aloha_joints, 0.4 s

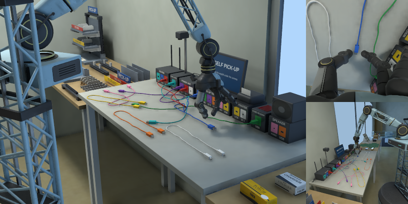R joints 35 54 -9 100 10 26 -29, 561 -461 72, -2 -5 -100, 94 -33 0, 24, tips 0 -25 176, 30 125 157, 0 22 179, -30 124 157. Torso joints 635. Base. Camera -932 -1194 705, 78 53 -33, 55 -83 -4
[0.604, 0.938, -0.159, 1.739, 0.172, 0.458, -0.511, 0.16, 0.000, -0.025, 0.176, 0.030, 0.125, 0.157, 0.000, 0.022, 0.179, -0.030, 0.124, 0.157, 0.635, 0.000, 0.000, 0.000]

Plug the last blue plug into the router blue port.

[0.616, 0.967, -0.143, 1.728, 0.156, 0.434, -0.542, 0.16, 0.000, -0.025, 0.175, 0.030, 0.125, 0.157, 0.000, 0.022, 0.178, -0.030, 0.124, 0.157, 0.635, 0.000, 0.000, 0.000]
